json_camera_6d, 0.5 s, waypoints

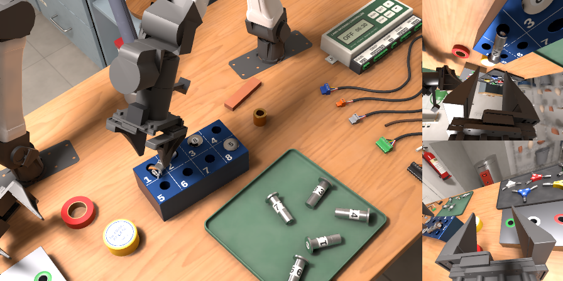R -308 154 897, 82 53 -23, -58 76 -30, 75. L -101 27 985, -23 90 37, 86 36 -36, 51. Camera 907, -7 -61 -79
{"right": {"position": [-0.308, 0.154, 0.897], "rotation": [-0.015, -0.379, -0.925, -0.579, 0.758, -0.301], "gripper": 0.075}, "left": {"position": [-0.101, 0.027, 0.985], "rotation": [0.455, -0.233, 0.859, 0.861, 0.362, -0.358], "gripper": 0.051}}

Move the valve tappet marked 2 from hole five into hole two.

{"right": {"position": [-0.308, 0.154, 0.897], "rotation": [-0.015, -0.379, -0.925, -0.579, 0.758, -0.301], "gripper": 0.075}, "left": {"position": [-0.102, 0.047, 1.004], "rotation": [0.455, -0.228, 0.861, 0.861, 0.359, -0.360], "gripper": 0.042}}
